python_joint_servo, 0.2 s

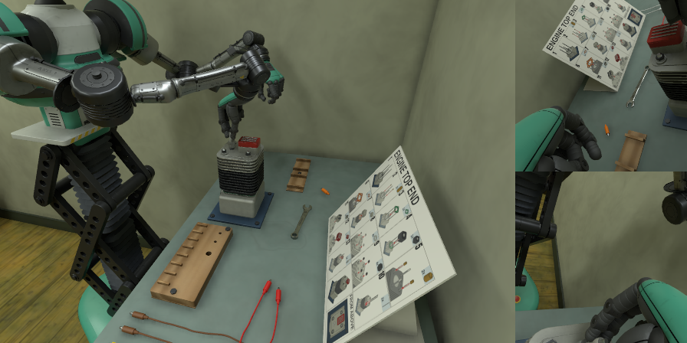R joints 72 3 -67 55 100 -98 -91, 445 67 257, 0 0 -100, -80 60 0, 4, tips 15 36 124, 24 53 125, 7 56 125, -10 40 64, -22 39 58. L joints 25 44 -3 101 65 -87 -25, 491 311 278, -1 2 -100, -77 64 2, 10, tips 18 -29 106, 18 -64 108, 7 -44 74, -10 -40 66, -21 -39 59. Torso joints 387. Base. Camera 747 -676 582, -25 83 -49, 96 28 -1
right.servo_j([1.264, 0.048, -1.176, 0.968, 1.738, -1.717, -1.586])
right.gripper.move(0.004)
right.move_thumb(0.015, 0.036, 0.124)
right.move_index(0.024, 0.053, 0.125)
right.move_middle(0.007, 0.056, 0.125)
right.move_ring(-0.010, 0.040, 0.064)
right.move_little(-0.022, 0.039, 0.058)
left.servo_j([0.436, 0.768, -0.058, 1.766, 1.129, -1.514, -0.429])
left.gripper.move(0.010)
left.move_thumb(0.018, -0.029, 0.106)
left.move_index(0.018, -0.064, 0.108)
left.move_middle(0.007, -0.044, 0.074)
left.move_ring(-0.010, -0.040, 0.066)
left.move_little(-0.021, -0.039, 0.059)
torso.move(0.387)
base.move(0.000, 0.000, 0.000)

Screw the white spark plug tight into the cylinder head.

right.servo_j([1.233, 0.143, -1.171, 1.116, 1.737, -1.588, -1.371])
right.gripper.move(0.000)
right.move_thumb(0.016, 0.046, 0.121)
right.move_index(0.023, 0.049, 0.123)
right.move_middle(0.006, 0.050, 0.123)
right.move_ring(-0.010, 0.040, 0.061)
right.move_little(-0.021, 0.040, 0.056)
left.servo_j([0.436, 0.768, -0.059, 1.768, 1.127, -1.514, -0.427])
left.move_index(0.017, -0.064, 0.108)
left.move_middle(0.006, -0.044, 0.074)
